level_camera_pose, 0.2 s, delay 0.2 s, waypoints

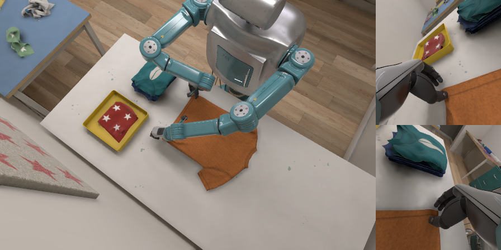R -19 1166 606, -3 98 -20, -37 18 91, 28, tips 15 26 124, 21 68 125, 4 68 125. L -182 1166 369, 0 100 0, 97 0 -24, 26, tips 15 -27 124, 21 -67 125, 4 -67 125. Base. Camera 1196, -4 94 35, 100 5 0
R495791401497598480463518591028t500500500i500500500m500500500 L454792342500600500597500476026t500500500i500500500m500500500 B500500500

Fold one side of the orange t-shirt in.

R493784402497598483471516594035t500497500i500504500m500502500 L455784343500600500597500477035t500505500i500495500m500496500
